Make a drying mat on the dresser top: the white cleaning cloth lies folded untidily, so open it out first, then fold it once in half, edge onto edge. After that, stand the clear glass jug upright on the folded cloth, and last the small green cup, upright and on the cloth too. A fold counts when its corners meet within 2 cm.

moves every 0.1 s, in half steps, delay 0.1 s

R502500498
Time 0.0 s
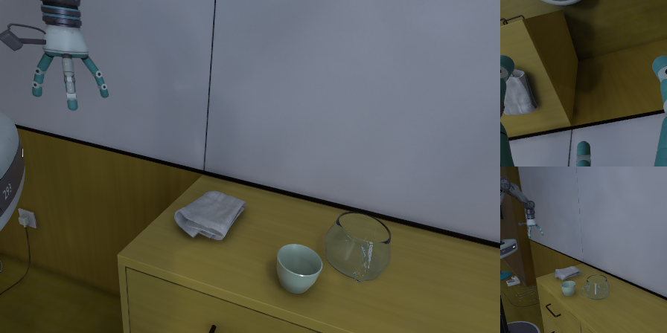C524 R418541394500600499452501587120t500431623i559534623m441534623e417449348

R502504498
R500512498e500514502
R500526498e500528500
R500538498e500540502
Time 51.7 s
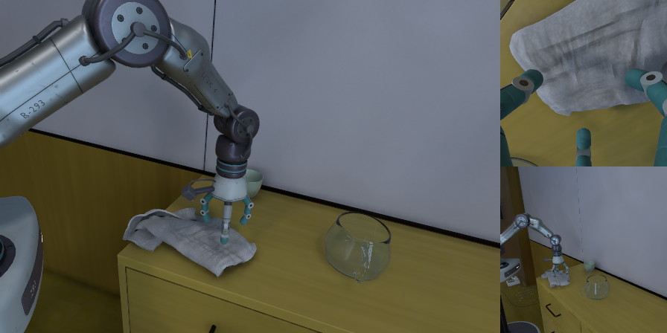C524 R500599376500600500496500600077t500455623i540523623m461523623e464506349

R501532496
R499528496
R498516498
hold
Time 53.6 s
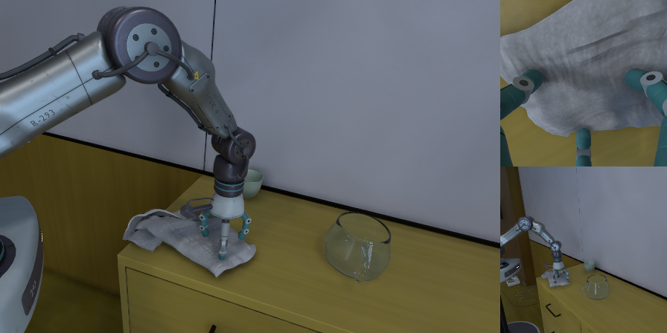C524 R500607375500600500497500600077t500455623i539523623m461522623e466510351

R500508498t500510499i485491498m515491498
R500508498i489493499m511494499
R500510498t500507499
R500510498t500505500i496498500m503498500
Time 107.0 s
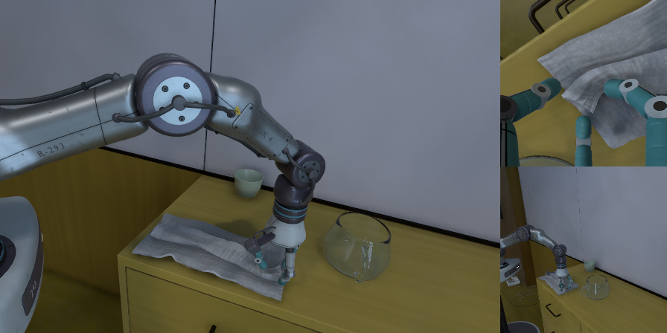C524 R528606357500600500477500597047t500469623i526515623m475515623e480522339

hold
hold
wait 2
R498480498t500493500i505503500m495503500
R496456499t500481500i516509500m485509500
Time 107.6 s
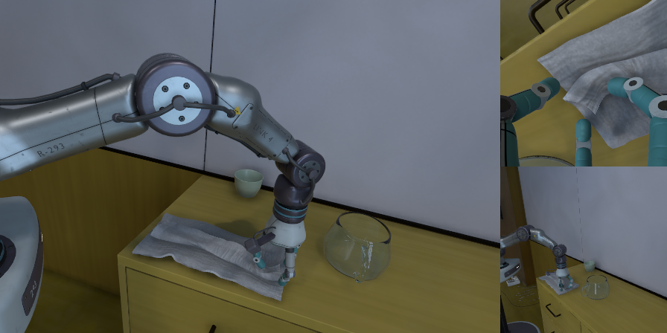C524 R528604357500600500477500597049t500469623i527516623m473516623e480521339

R479440510500506500500t500470500i525515500m475515500
R460436524500514500500t500467500i529517500m471517500
R438452538500522500500
R422472548500528500500t500489499
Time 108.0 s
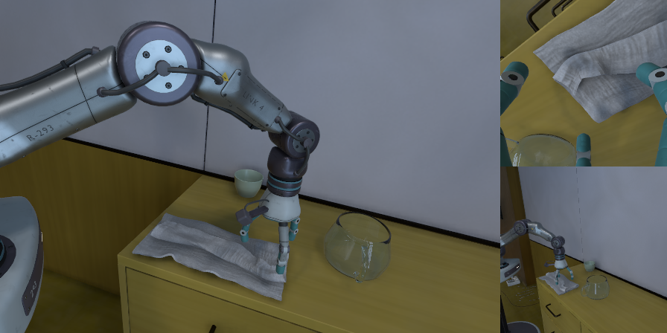C524 R520592362500600500486500599117t500434624i556532624m444532624e472510340

R415484553500528500500t500497499
R413490550500526500500
R413496548500526500500
R412502548500526502500
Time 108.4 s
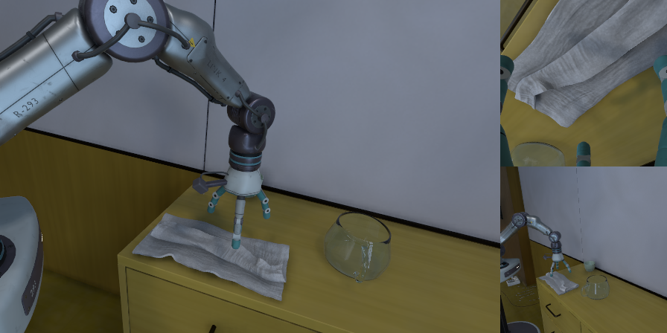C524 R504590372501600500504500600120t500431623i560535623m440535623e464503344

R414506545500522502500
R422506540500520500500
R438504531502516500500
R456502521500510500500
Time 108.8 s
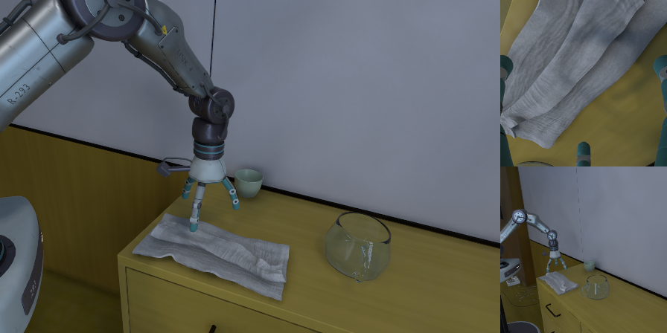C524 R485591383501600500522499598120t500431623i560535623m440535623e453498350

R477502509
hold
hold
hold
R506514483500502500500
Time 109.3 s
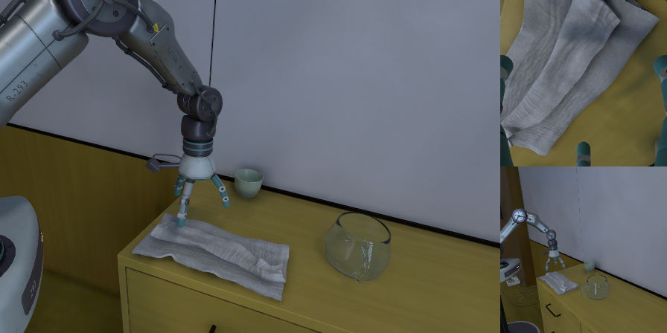C524 R482591384500600500524500597120t500431623i560535623m440535623e451498351

R509532469500506500500
R507542469500506500500
R506546475500504500500
R503546484
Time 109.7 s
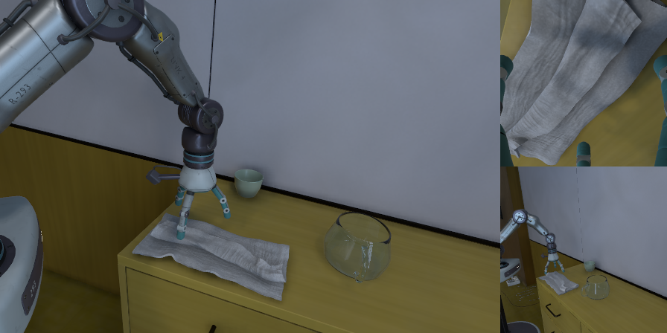C524 R484597380500600500527500596120t500431623i560535623m440535623e454499351

R500542492
R493534484
R488522471
R482512459
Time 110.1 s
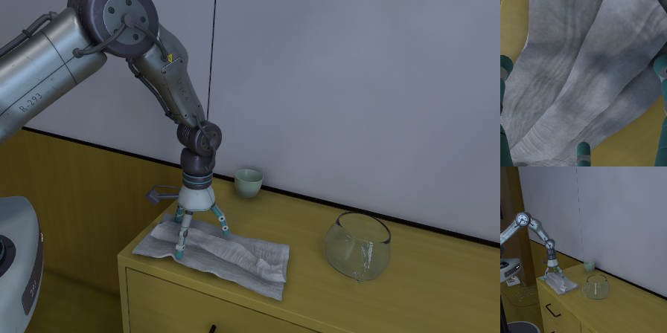C524 R483606377500600500527500596120t500431623i560535623m440535623e458503353

R480504453500498500500
R478500450
R478500450
R480500451
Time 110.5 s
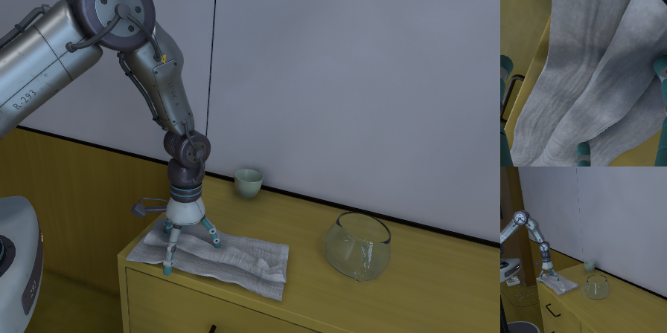C524 R479608368500600500526500596120t500431623i560535623m440535623e458501349

R480502451
R478502450i499499500
R478498452500502502500
R483478457
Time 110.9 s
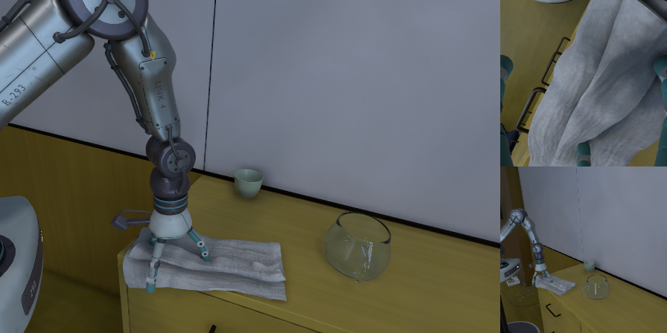C524 R475608357501600500526500596120t500431623i560535623m440535623e457498344

R489460467
R495454478
R496458489i501500500
R499476496
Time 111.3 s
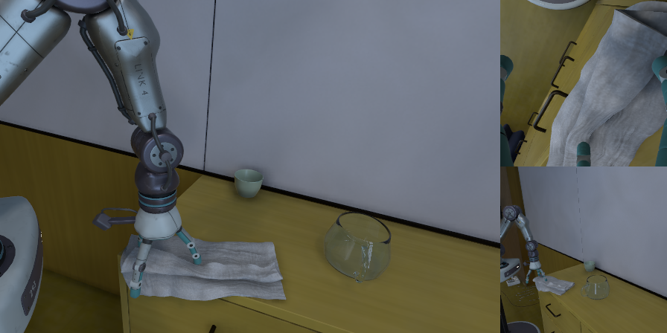C524 R472601350500600500527500596120t500431623i559534623m440535623e453491338

R500492498
hold
R502500498
hold
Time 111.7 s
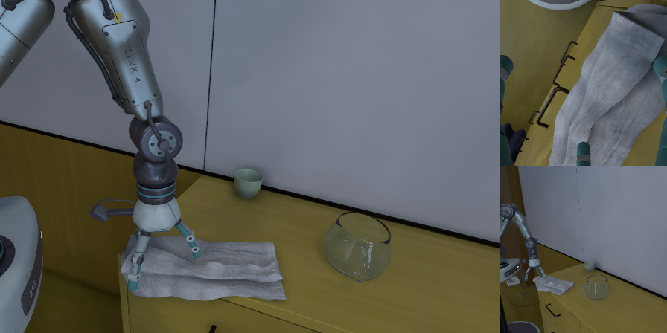C524 R471598350500600500527500596120t500431623i560534623m440535623e450490336

hold
hold
hold
hold
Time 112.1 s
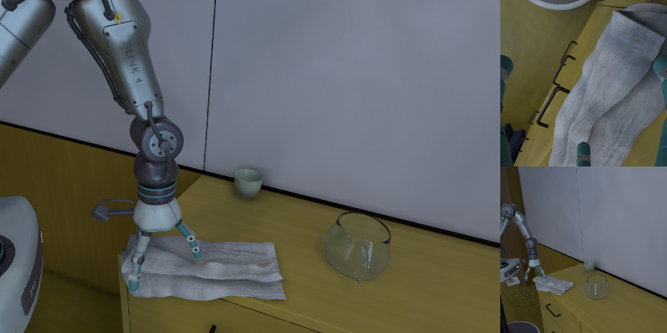C524 R472598350500600500527500596120t500431623i560534623m440535623e450490336

hold
hold
hold
hold
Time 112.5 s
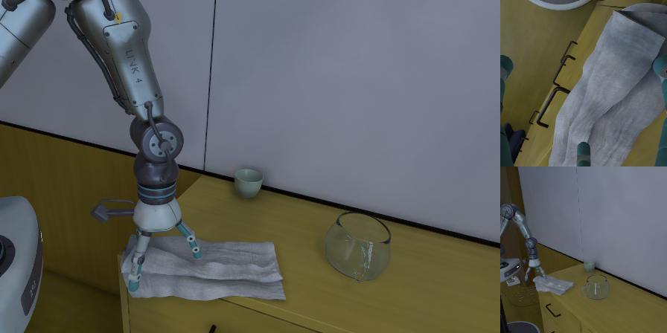C524 R472598350500600500527500596120t500431623i560534623m440535623e450490336

hold
R502500500
R514502509500494500500
R530504521500486500500
R549506537500476500500
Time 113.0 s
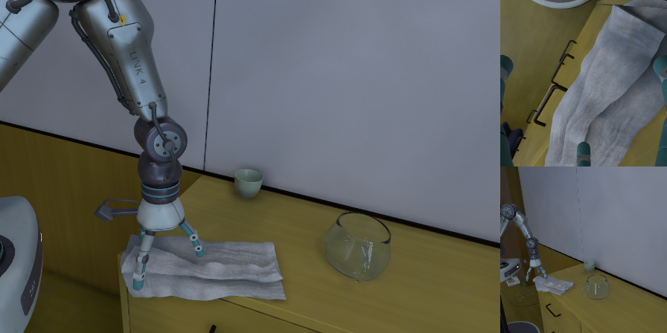C524 R475599352500600500522500597120t500431623i560534623m440535623e452491338

R561508546500470500500
R565512549500470498500
R558518545500472498500
R537526529500482498500
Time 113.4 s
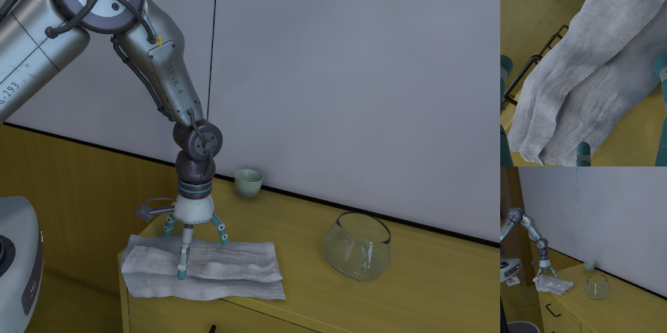C524 R488602363499600499501501600120t500431623i560534623m440535623e459499343

R518534512500492498500
R505532503
R500526500
R498514498
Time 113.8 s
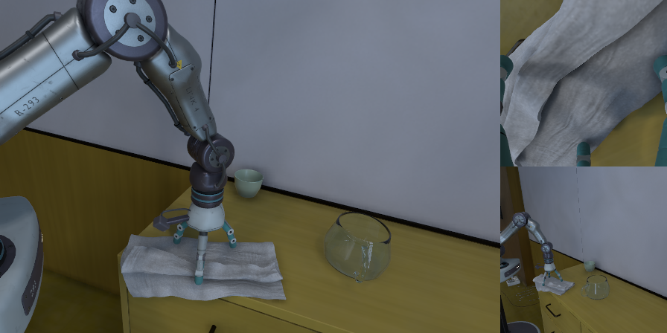C524 R490608365500600500497500600120t500431623i560534623m440535623e463503346

hold
hold
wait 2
R500504498m501499500
R500508498
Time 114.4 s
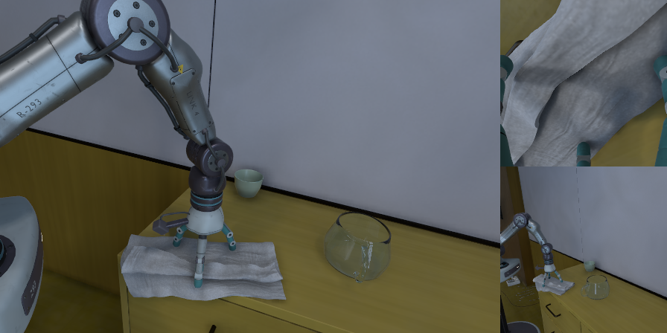C524 R490609365500600500497500600120t500431623i560534623m440535623e463504346

R498508498
R498510498
R500498498500500500500
Ri499499501m502499501
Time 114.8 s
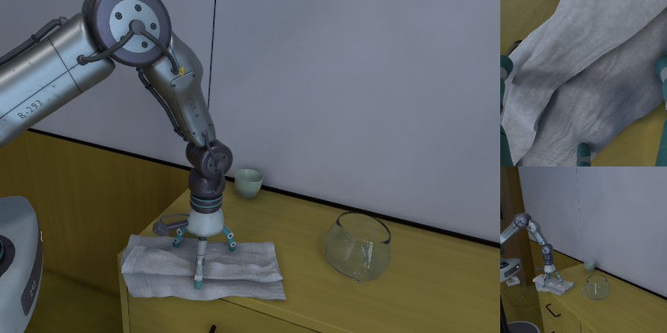C524 R490610365500600500497500600120t500431623i560535623m440535622e464505347

R500502498
Rm502499501
Ri498499501
hold
R499502496500502500500
R498504489500508500500m502499501
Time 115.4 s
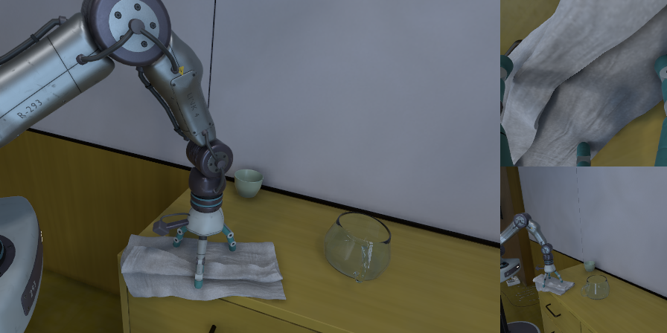C524 R490610365500600500497500600120t500431623i560535623m440534623e464504347

R498506479500516502500
R499506469500526502500m502499502
R496506462500530500500i496498502
R493504457500528500500
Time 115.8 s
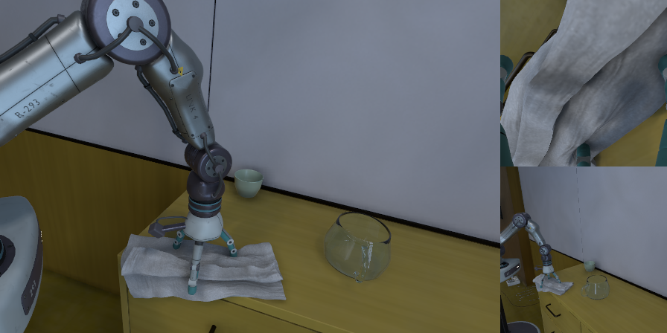C524 R490610360500600500511500599120t500431623i563536622m439535622e464504345

R492504453500524502500i494496503
R490504453500518502500i493496503m504497502
R491504459500512502500m505497502
R493506476i493496503
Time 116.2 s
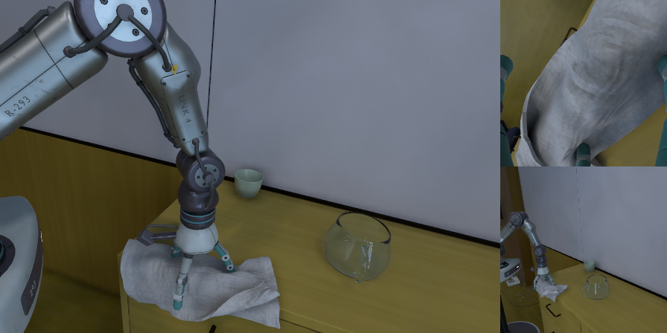C524 R488610352501600500526500596120t500431623i562536622m439535623e465502340

Ri493496503m505497502
Ri493496503
Ri492496503
Rm506497502
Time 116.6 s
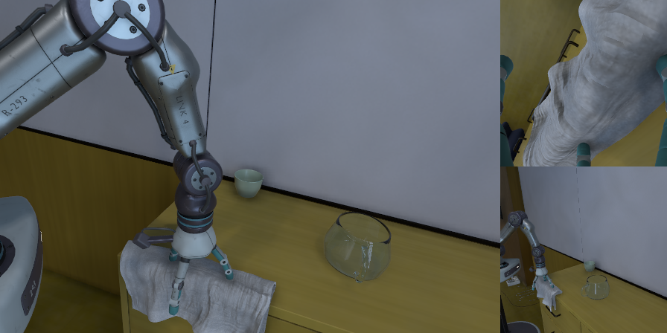C524 R487610350500600500528500596120t500431623i561535622m439535623e465501339

hold
Ri492495504
Rm506497502
hold
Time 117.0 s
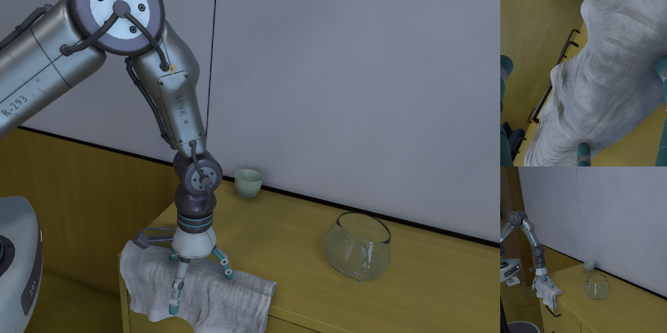C524 R487610350500600500528500596120t500431623i561535623m440535623e465501339

hold
Ri491495503
hold
Rm505497502
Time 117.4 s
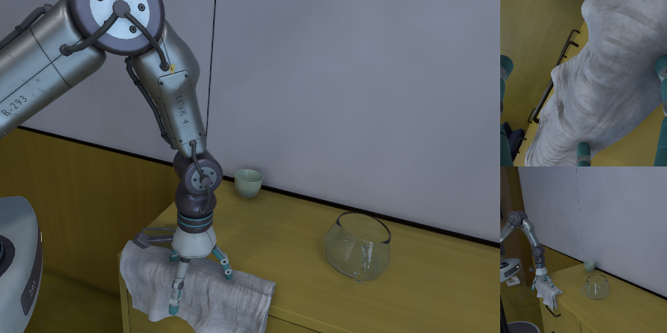C524 R487610350500600500528500596120t500431623i560535623m441534623e465501339

hold
hold
R502506509
R508506526i491495503
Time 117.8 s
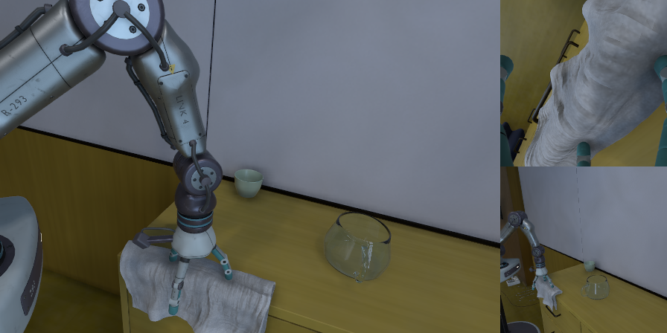C524 R487610351500600500528500596120t500431623i559534623m441534623e465501339

R515506542i492495503
R518506549i494497503
R519506553500502500500i496498502m502499501
R521508554i498499501m500500501
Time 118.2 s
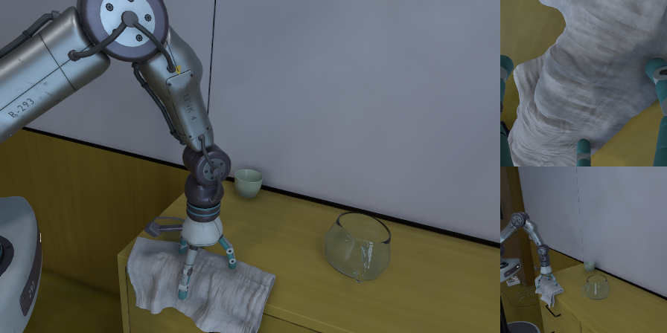C524 R491609360500600500528500596117t500431623i554531625m444532624e465504344

R521508554i500500501
R521508554i501500500m499501500
R519508553500498500500i501501500m499501500
R519508551t500501500i501501499m499501499
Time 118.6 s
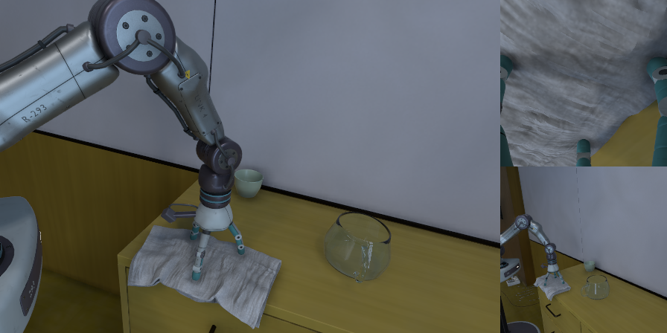C524 R494610370500600500528500596120t500430623i556532625m443533625e465507348

R521508554i502501499m499501499
R521508554t500502501m499501499
R518506549i502501499
R515506542500502500500i501501500m499501500
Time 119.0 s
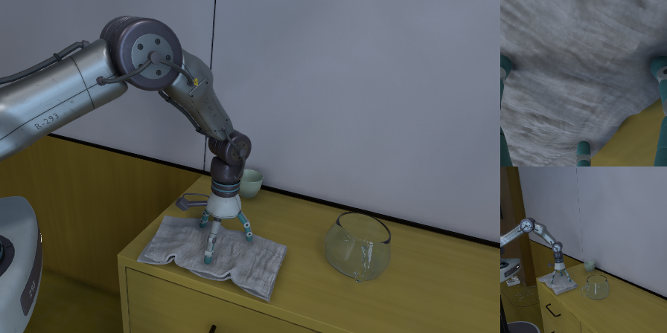C524 R498610381500600500527500596120t500430622i558534624m441534623e466513354

R512506529t500502501
R507506514t500503501i501501500
hold
hold
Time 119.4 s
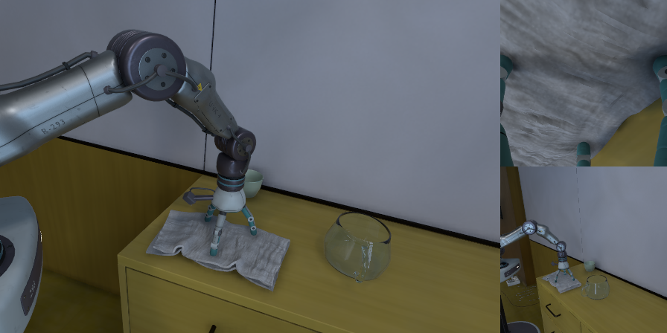C524 R500610386500600500528500596120t500431623i559534623m440535623e466517357

R500502500
R500486500
R496468499
R475454501505504495500
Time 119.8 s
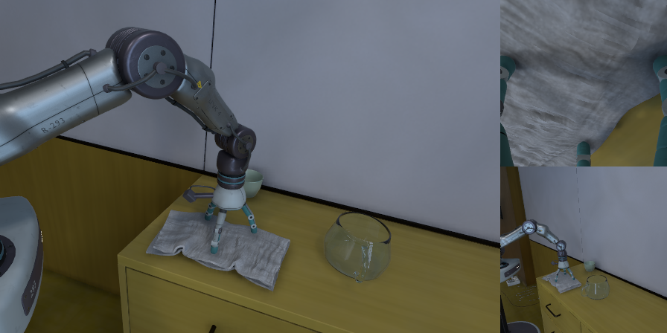C524 R500608386500600500528500596120t500433623i560534623m440535623e466516357

R447450500510508490500t500499500
R420462501515512487500
R407480502519514488500
R415498504519512490500
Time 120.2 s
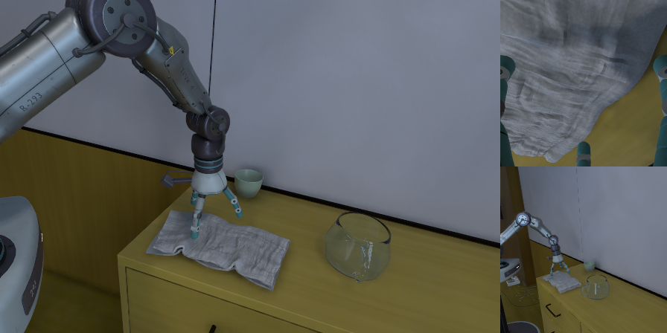C524 R485599388509599510535487593120t500432624i560535623m440535623e453500353

R432512503513510495500
R459524501509506498500
R484530498
R495530497
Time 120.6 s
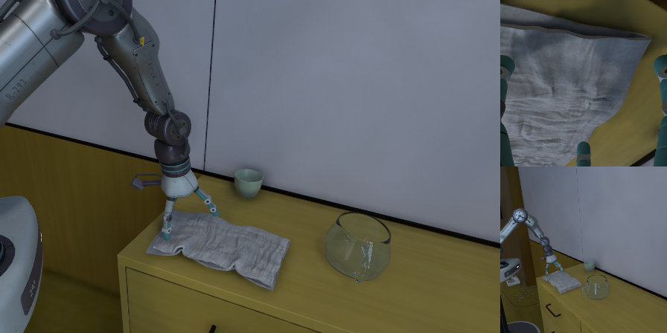C524 R476602388513598516539479590120t500432624i560535623m440535623e449498354

R498526498
R498514498
hold
hold
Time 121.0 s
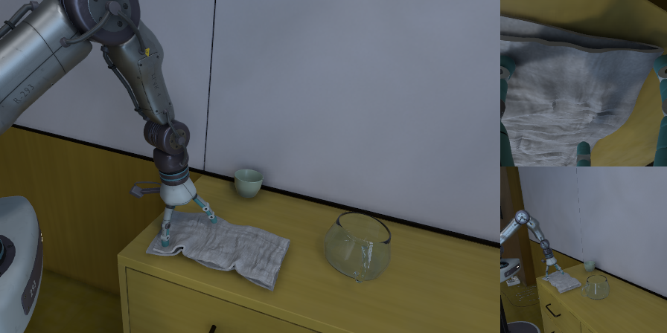C524 R476606388513598516539480590120t500432624i560535623m440535623e450500356

R490502510502504500500t500499499
R479502520504508501500t500498499
R474502523506510501500
R475500521505510503500
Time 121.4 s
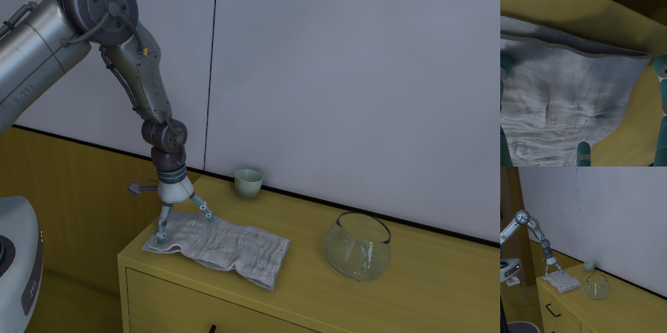C524 R472606391512598517543480588120t500429622i560535623m440535623e448501358

R482500515t500502501
hold
Rt500503502
hold
R500498500t500504502
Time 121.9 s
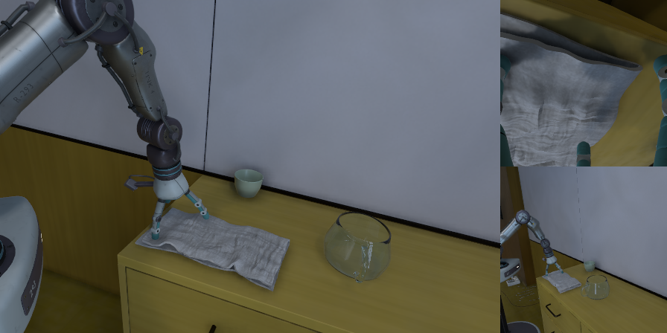C524 R470606393512598517546480587120t500429623i560535623m440535623e447501359

R500480498t500504501
R505462495502502498500t500504501
R528454486502506498500t500502500
R557456476500512498500t500499500
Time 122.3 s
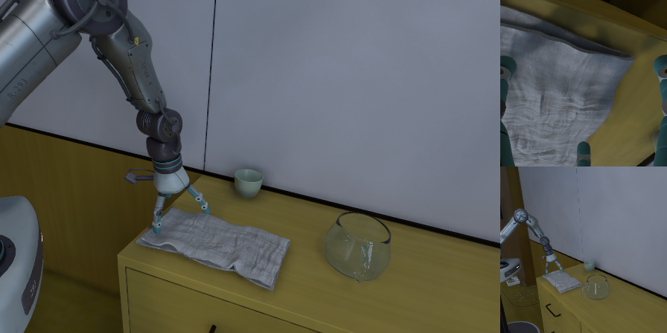C524 R473600392513598517547479586120t500433624i560535623m440535623e446497354

R581474469498514500500t500498499
R596492466498516500500
R602500465498516498500
R602502463498516498500
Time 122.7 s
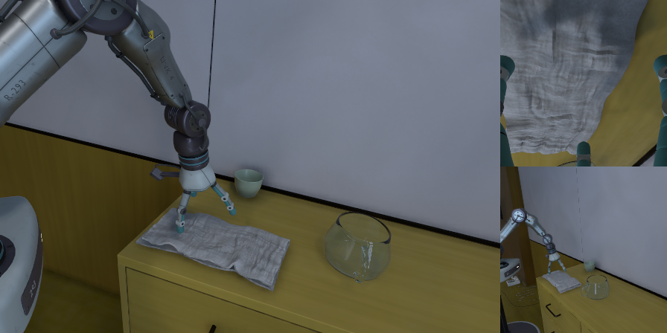C524 R489596386515598515555479581120t500432623i560535623m440535623e451497351

R601502461498514498500
R601500461498512498500
R601500461498510498500
R598500462498510498500
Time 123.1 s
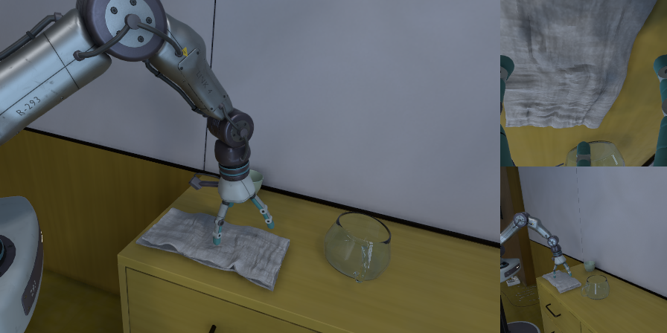C524 R513597378517598511564480575120t500431623i560535623m440535623e465505346

R594502463498508498500
R587502466498506498500
R570500472500506498500
R547498480500504498500
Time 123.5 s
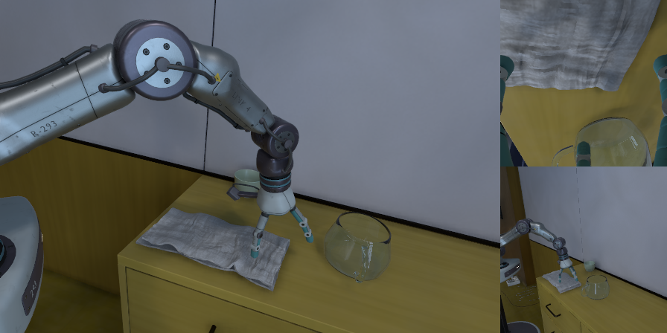C524 R531597372518598509568481571120t500431623i560535623m440535623e474515344

R523498489
hold
R501500496
hold
hold
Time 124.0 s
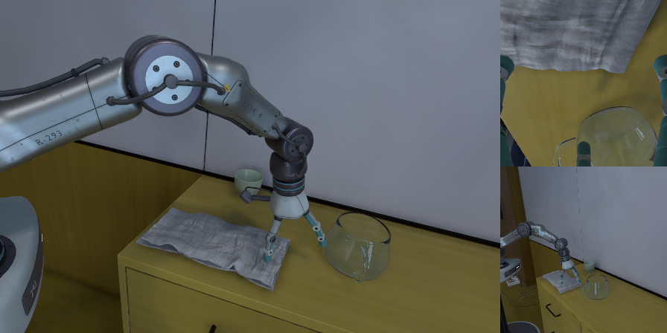C524 R534597371519598509568480571120t500431623i560535623m440535623e476517343

hold
R494500499500494500500
R491504502498486498500
R489508506497478497500
R486512507497474497500
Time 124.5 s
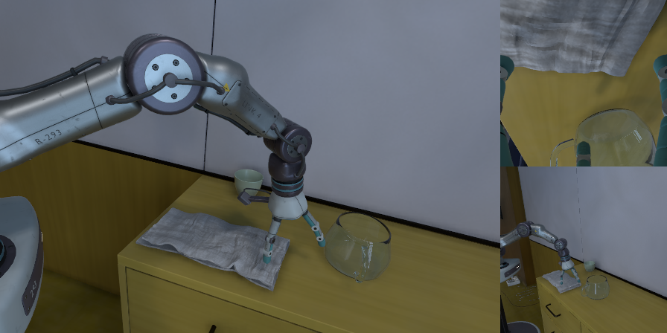C524 R533598371519598509564480574120t500431623i560535623m440535623e476517343

R484514507497472495500
R484516507497472495500
R487520503497476497500
R489524502496484499500
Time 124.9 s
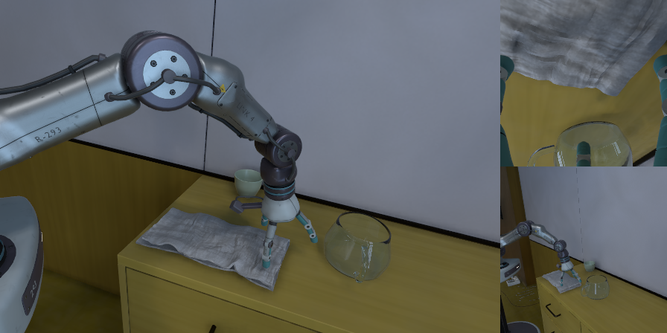C524 R530602373520597510545481587120t500431623i560535623m440535623e475516345

R492526500498490500500
R496522499
R498512498
hold
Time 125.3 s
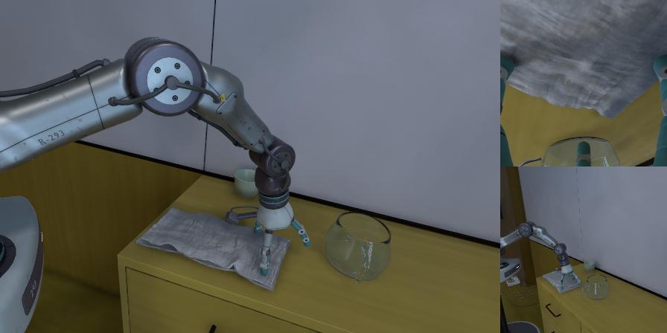C524 R529606373520597510539483590120t500431623i560535623m440535623e475518345

hold
hold
R510502502500498498500
R520500504500494498500
R521500507500494498500
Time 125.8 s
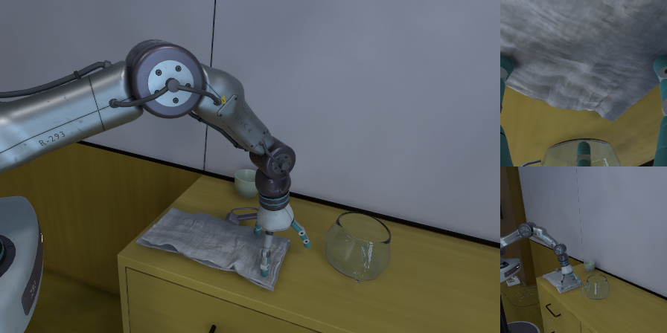C524 R530607374520597510538483591120t500430622i560535623m440535623e476520345

R519500506500496498500t500501501
R512500503
hold
Rt500503502
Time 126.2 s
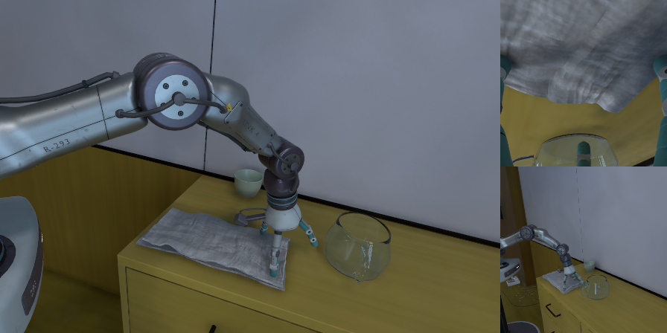C524 R533607374520597510536483592120t500430623i560535623m440535623e477523346

hold
R500498502t500507501i494497500m505497500
R498482500t500513500i489494500m511494500
R498462500
R498442498501498496500t500509499i492495499m509495499
